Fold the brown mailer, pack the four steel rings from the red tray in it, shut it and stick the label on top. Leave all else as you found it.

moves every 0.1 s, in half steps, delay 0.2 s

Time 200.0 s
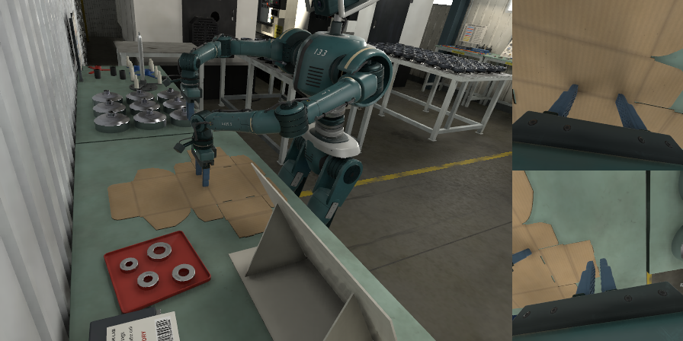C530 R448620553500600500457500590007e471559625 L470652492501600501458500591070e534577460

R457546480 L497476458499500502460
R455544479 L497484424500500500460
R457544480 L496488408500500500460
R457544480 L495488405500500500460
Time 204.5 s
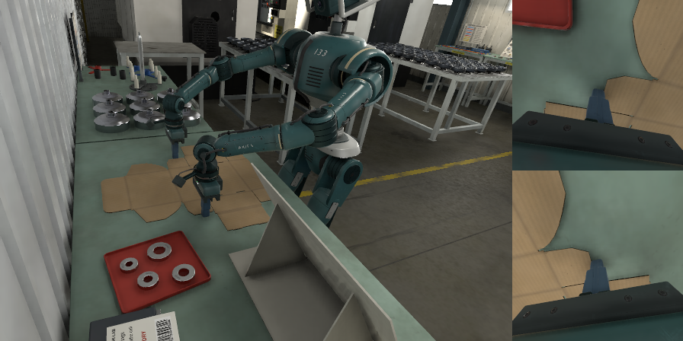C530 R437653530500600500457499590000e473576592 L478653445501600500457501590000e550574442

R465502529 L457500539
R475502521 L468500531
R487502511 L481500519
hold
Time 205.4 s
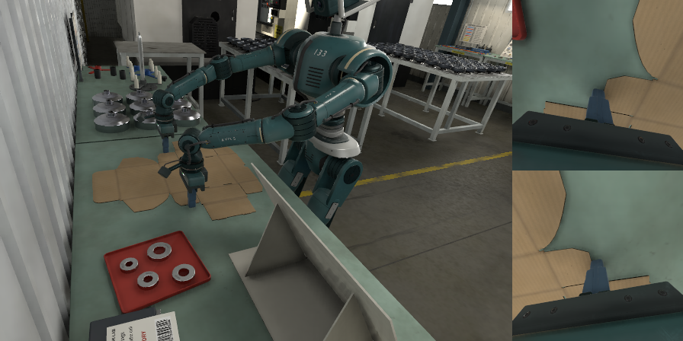C530 R427653540500600500457500590000e473576595 L467653454501600500457501590000e539576453

R505498494498500499500 L495498506
R505484491 L496482507
R506466488 L494466511e500476491
R509454482 L492454516
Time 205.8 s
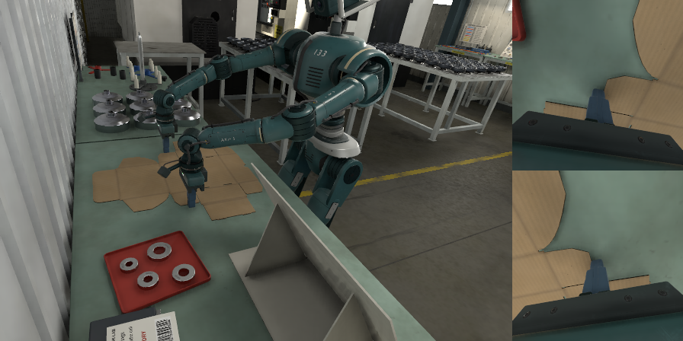C530 R427653540500600501458499591000e472576595 L467653454501600500457501591000e539576453

R512452477 L490452524
R516454470 L486456531
R519462463496500500500 L483462536501502503500
R523480451495500504500 L479482548499502506500
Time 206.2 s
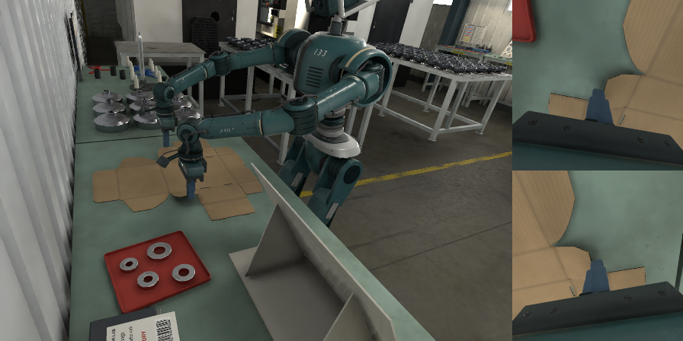C530 R428644538500600501458499591000e471572596 L466644455501600499457501590000e539571451

R528500442493498510500e501494485 L474500559496500512500
R531514437492498511500 L471514564497500514500
R526510441493500514500 L473512556494500515500
R526514446493500514500 L477514553493500517500
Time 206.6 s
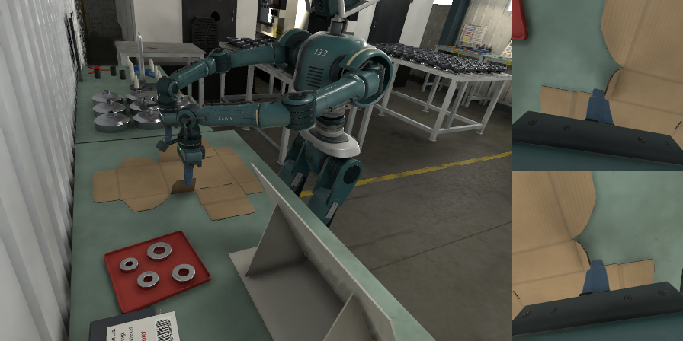C530 R432639529496600499458500591000e471569594 L462639464496600497458501591000e537569453

R522520453494500512500 L478520547494500515500
R517532464496500507500 L482532538
R513538471 L485538528
R507538481 L492538516
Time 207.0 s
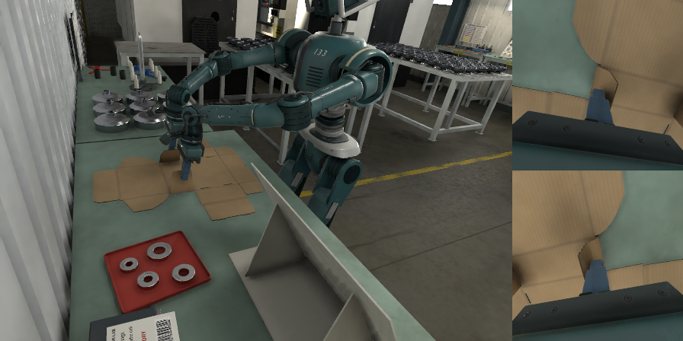C530 R438642518486599494458500591000e472571590 L457642476485599493458500591000e535571456

R503534490 L495534509
R502522496 L498520504
R500508500 L500508500
R500506500500500500500
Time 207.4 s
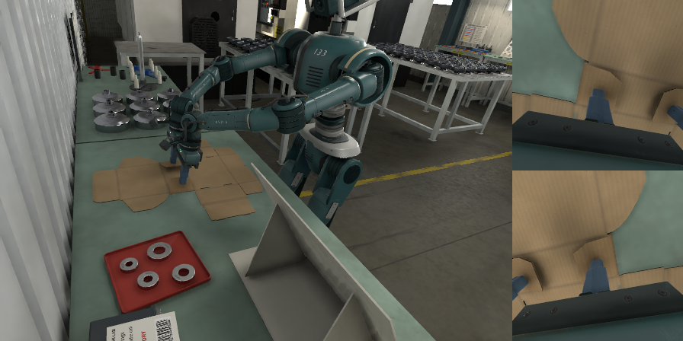C530 R440649513485599493458500591000e475575585 L455649480484599493458500591000e532575461

hold
hold
R499500502 L501500498e499492497
R495474509 L504474493e504478484
R493440517 L508440484e509464471
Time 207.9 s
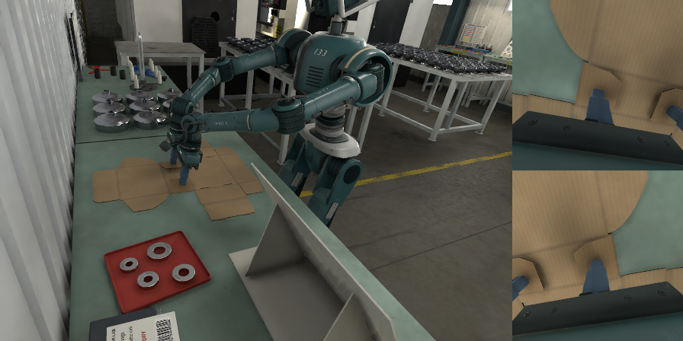C530 R440650513484598493458500591000e475575585 L455650480484598493458500591000e532576462

R491408522 L510410476
R491402529502500496500e482444538 L517402473501500498500
R496428559503500495500 L544428460503500495500
R508466588504500493500 L573464450502500492500
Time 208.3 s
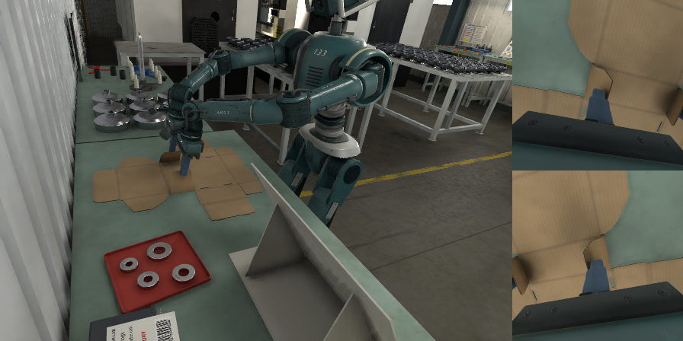C530 R438639516484598493458500591000e472570590 L456639477484598493458500591000e534569456

R530494597504500493500 L596494460502500492500
R553508593504500493500 L605510480504500493500e573496439
R568520585504500493500 L607522497505500491500e569502450
R574528579504500493500 L607528506505500491500e567506458
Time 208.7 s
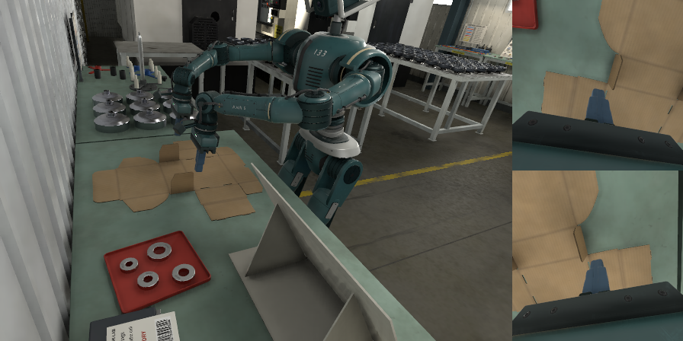C530 R442630534489599495458500591000e469564606 L473629468489599494458500591000e545564443

R579532573504500493500 L608532514504500493500e566510464
R582534572505500491500 L607534515504500493500e566510469
R579536568505500491500 L604536516504500493500e560510475
R578544566504500493500 L603544518505500491500
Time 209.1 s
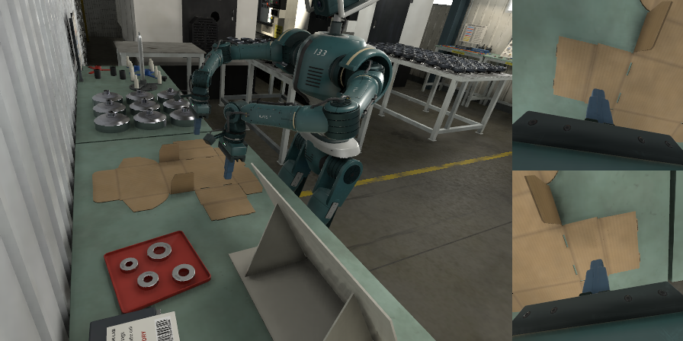C530 R458635551493600497458500591000e472565624 L495635470493600497458500591000e561565434

R571560555504500493500 L589560519505500491500
R560572540502500492500e517526524 L569572520504500493500
R535564520e508520506 L538564513
R512544506501500498500 L511542506
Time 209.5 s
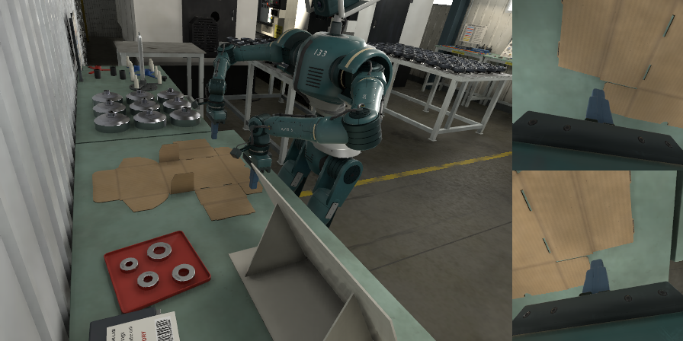C530 R472643563498600499458500591000e476569636 L514643473498600499458500591000e573568429

R503522499 L500522500
hold
hold
R507504490 L496506503501502498500
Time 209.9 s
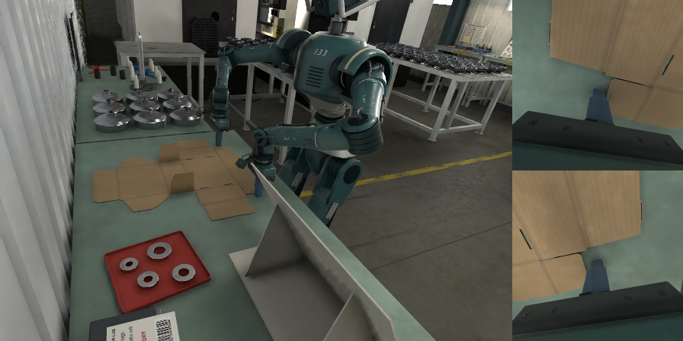C530 R477652566499600500458500591000e477572637 L519652475499600500458500591000e574572430

R516502483500502500500 L493502505
R517500480 L490500511500502500500
R512500481 L491500513
L494500511
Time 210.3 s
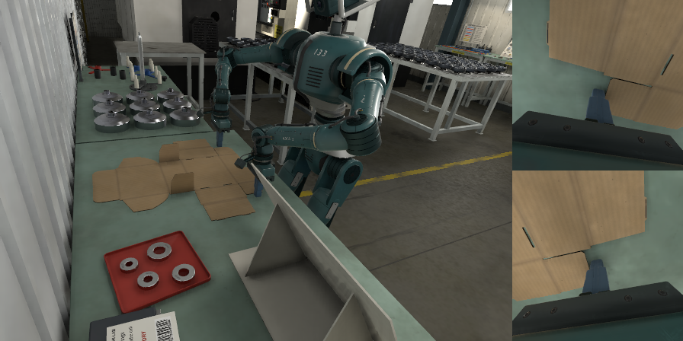C530 R478652564499600500459500591000e477573635 L518652475501600500459500591000e573572430

R502498492498500499500 L496498507
R503484490 L495484509
R505466487 L494466511
R507454481 L491454518
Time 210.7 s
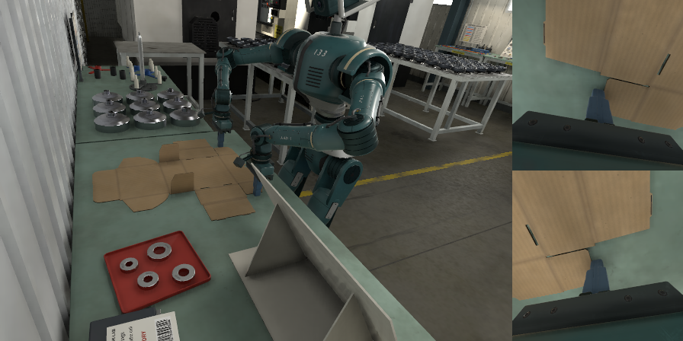C530 R479652563499600501459499591000e476573634 L518652476501600499459501591000e572572430

R510452476 L490452524
R513454471 L486454531
R518460462 L483462536
R521482452e486496459 L478482547e458494516
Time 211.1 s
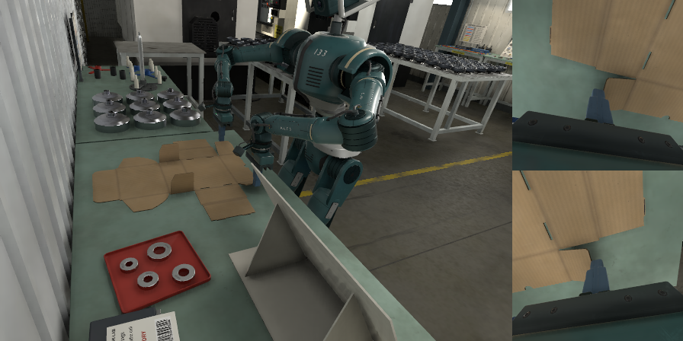C530 R480643560499600501459499591000e475570633 L517643478501600499459501591000e571569430

R525502443 L475502557
R524514440 L472514562
R523510442 L471512559
R523512447 L477514553
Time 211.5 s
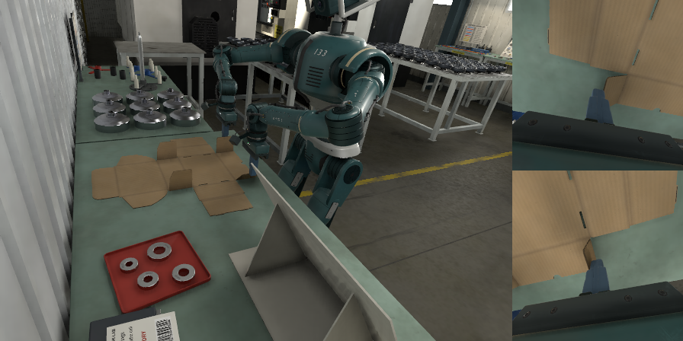C530 R485640550500600501459499591000e473569625 L512639488501600500459501591000e563568433

R522520453 L479522545
R517530464 L483530536
R512536472 L488536528
R507536481 L491538518
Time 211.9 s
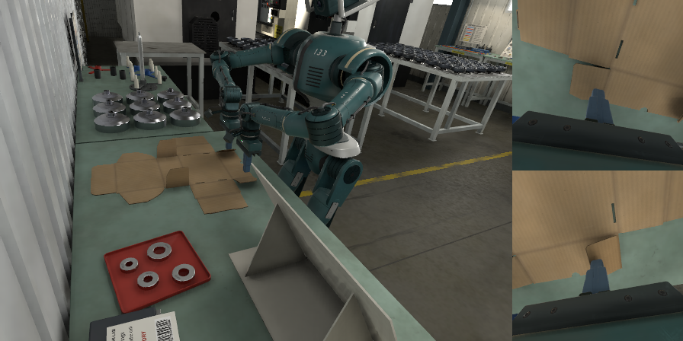C530 R489643540500600500459500591000e472574613 L507643499500600500459500591000e553572440

R504534488e503512486 L494532511
R500522496 L498520504
hold
hold
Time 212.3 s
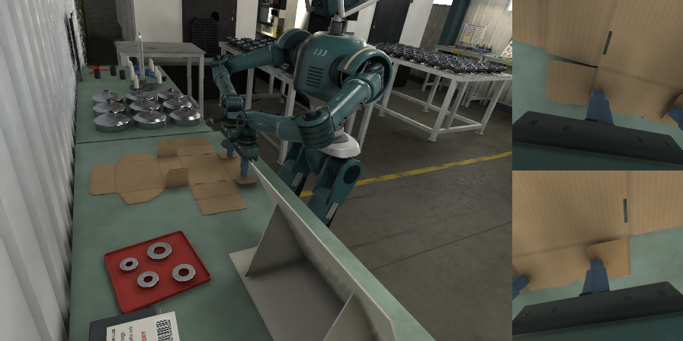C530 R491649536500600500459500591000e472577607 L506650502500600500459500591000e549577444

hold
hold
R499508502 L499494497
R496480507 L502468492e504476488
R493446517 L507438483
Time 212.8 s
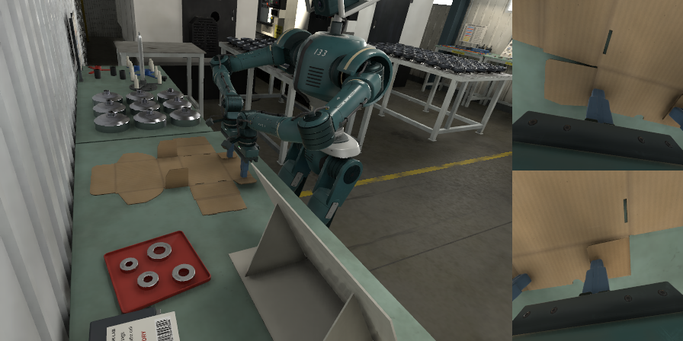C530 R491649536500600500459500591000e472577607 L506651503500600500459500591000e549578444

R491412522 L511412479
R489404526500494500540 L507404479502506501540
R480434526500468500540 L472430476511532506540
R469474525502440501540 L435464477519558512540
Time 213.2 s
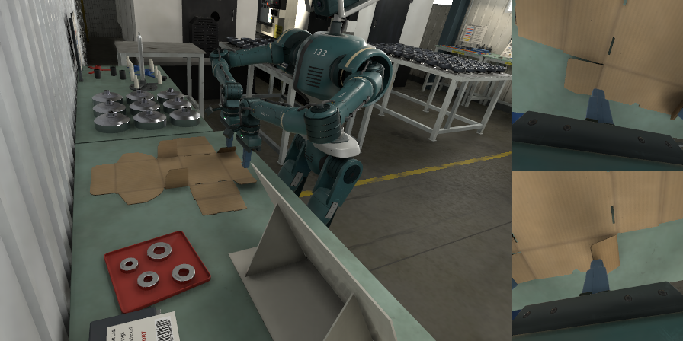C530 R489636540500600500459500591000e471572611 L507636499500600500459500591000e552571440

R466494523503428499540 L417480482520572517540
R469494520501426498540e501478521 L415482490520576522540
R476494517500424500540 L416488506520574526540
R477494513499424502540 L419492521518574530540e477512517
